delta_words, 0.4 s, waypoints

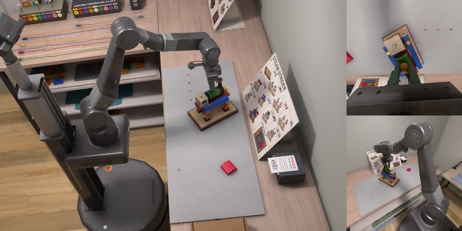R 25 1336 1245, 0 100 -1, -12 1 99, 22. Base. Camera 1548, -9 77 63, 99 12 0

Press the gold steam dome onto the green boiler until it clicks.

R down 7 close 22 B500500500
